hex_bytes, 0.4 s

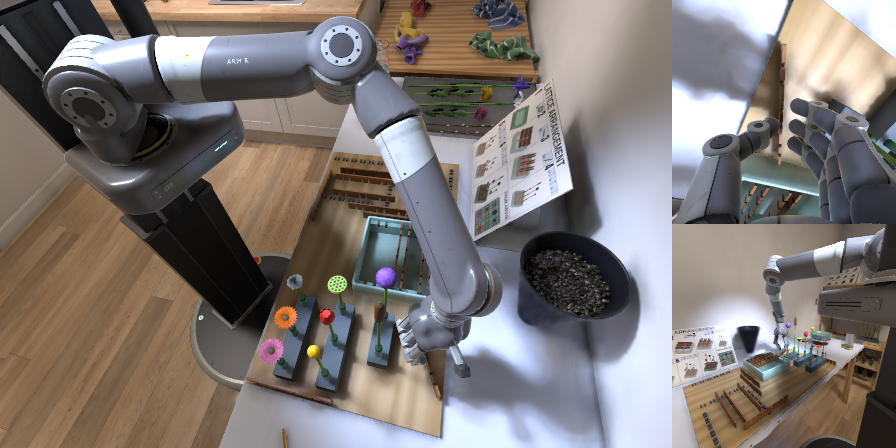R 123 763 220, -10 100 -1, -98 -10 -16, 12, tips 0 -18 175, 30 16 178, 0 17 178, -30 17 178. Base. Camera 835, -8 80 59, 100 10 0

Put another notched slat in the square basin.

7FD7E788280981C7E8EC8800800800800800800800800800800800800800800800
